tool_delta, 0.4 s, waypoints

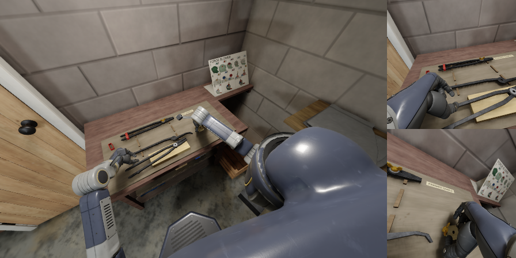R 18 620 535, 0 100 1, 1 -1 100, 26, tips 16 18 107, 16 76 108, 6 43 74, -10 40 66, -22 39 59. L -280 566 286, 39 87 31, 62 0 -79, 6, tips 15 -32 125, 16 -61 125, 6 -43 75, -10 -40 66, -22 -40 60. Base. Camera 668, 0 77 64, 100 0 0

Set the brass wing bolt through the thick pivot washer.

R501500523500500500499t500500500i500500500m500500499r500500500l500499500 L500500500500500500501t500500500i499500500m500500500r500501500l500500500 B500500500
